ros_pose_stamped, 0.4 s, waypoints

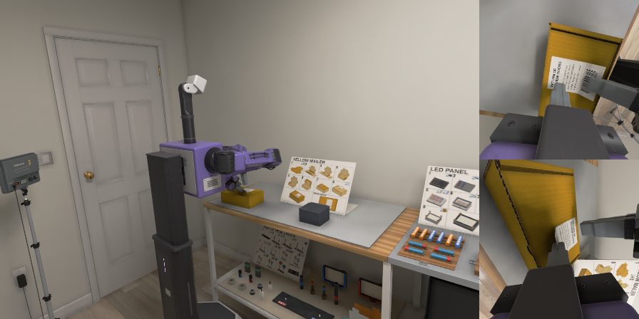R 413 40 107, 74 8 -66, 66 7 75, 0. L 484 68 129, 1 -14 -99, -99 -11 1, 0. Base. Camera -785 -1272 655, 66 72 -20, 72 -69 -6
right_pose: {position: {x: 0.4131, y: 0.0402, z: 0.1072}, orientation: {x: 0.608, y: 0.680, z: 0.305, w: 0.274}}
right_gripper: {position: 0.0003}
left_pose: {position: {x: 0.4839, y: 0.0681, z: 0.1292}, orientation: {x: 0.742, y: -0.666, z: 0.048, w: 0.049}}
left_gripper: {position: 0.0000}
base: {forward: 0.0000, left: 0.0000, turn_left: 0.000}

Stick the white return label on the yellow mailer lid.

right_pose: {position: {x: 0.4122, y: 0.0401, z: 0.1069}, orientation: {x: 0.608, y: 0.680, z: 0.304, w: 0.274}}
right_gripper: {position: 0.0000}
left_pose: {position: {x: 0.4891, y: 0.0500, z: 0.0971}, orientation: {x: 0.744, y: -0.664, z: 0.054, w: 0.045}}
